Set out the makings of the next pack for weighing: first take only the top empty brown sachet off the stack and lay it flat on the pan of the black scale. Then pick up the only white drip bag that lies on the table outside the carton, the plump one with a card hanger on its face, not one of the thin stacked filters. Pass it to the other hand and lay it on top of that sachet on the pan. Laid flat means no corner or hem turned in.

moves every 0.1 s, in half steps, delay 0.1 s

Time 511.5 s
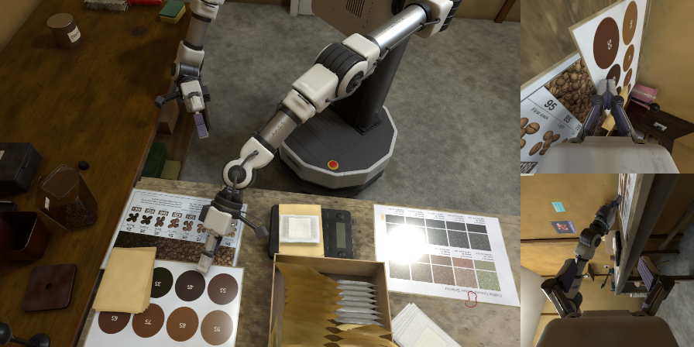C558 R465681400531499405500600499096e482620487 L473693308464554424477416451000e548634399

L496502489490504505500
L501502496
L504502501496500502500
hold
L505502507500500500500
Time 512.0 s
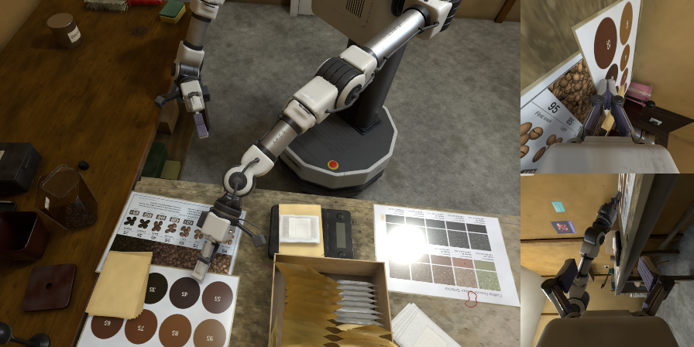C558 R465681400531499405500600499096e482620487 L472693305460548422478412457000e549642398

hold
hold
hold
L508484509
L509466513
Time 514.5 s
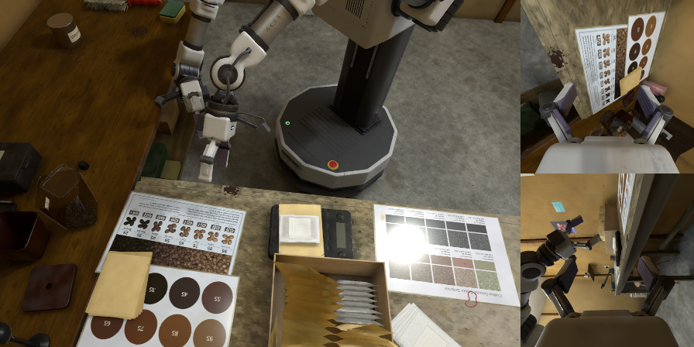C558 R465681401531499405501600499096e482620487 L479666352483579441479438424096e547587424

hold
hold
hold
hold
hold
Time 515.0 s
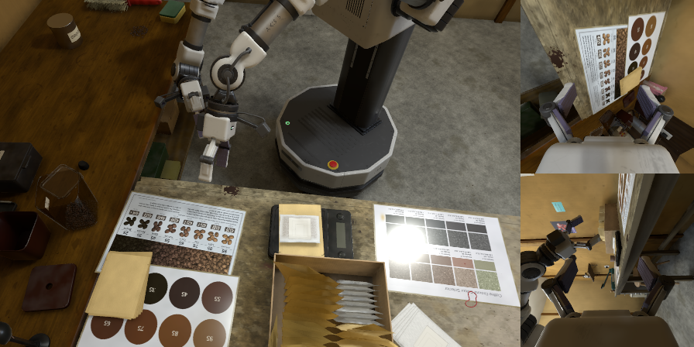C558 R465681400531499405501600499096e482620487 L479666352483579441479438424096e547587424

done
